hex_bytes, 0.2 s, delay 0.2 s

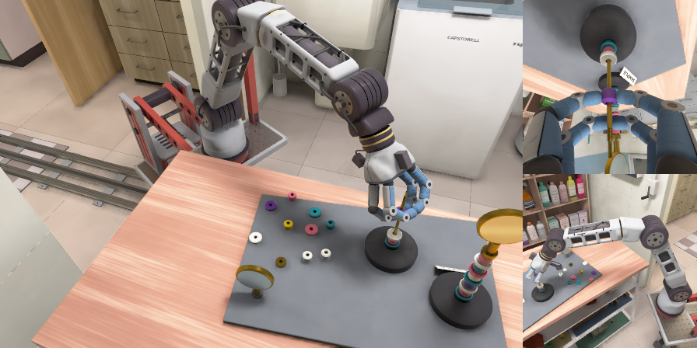R 236 606 461, 37 78 -50, 81 0 59, 15, tips 18 -16 131, 18 15 131, -18 6 127, -18 -6 127. Base. Camera 1607, -5 71 70, 100 7 0

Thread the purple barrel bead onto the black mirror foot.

8837F58A1800800800FEF7FF79A8348008818448008458278007BE81B800800800
